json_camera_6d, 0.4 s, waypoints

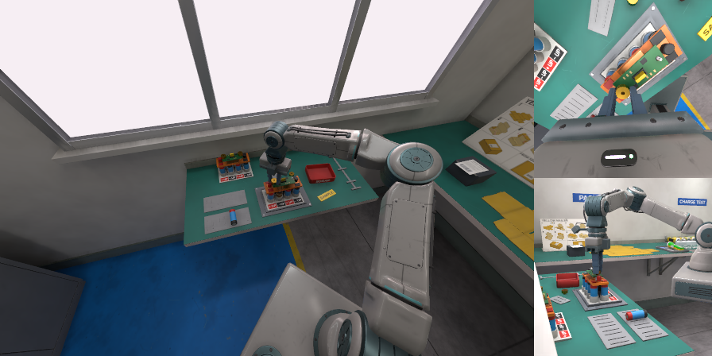R 30 9 739, -1 65 76, 91 32 -26, 25. Base. Head 32 50. Camera 694, 0 -65 -76
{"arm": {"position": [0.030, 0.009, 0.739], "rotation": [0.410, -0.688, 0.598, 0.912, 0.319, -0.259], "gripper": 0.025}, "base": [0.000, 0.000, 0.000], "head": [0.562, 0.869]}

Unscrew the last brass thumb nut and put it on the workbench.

{"arm": {"position": [0.031, 0.007, 0.738], "rotation": [-0.403, -0.702, 0.586, 0.915, -0.298, 0.272], "gripper": 0.019}, "base": [0.000, 0.000, 0.000], "head": [0.561, 0.869]}
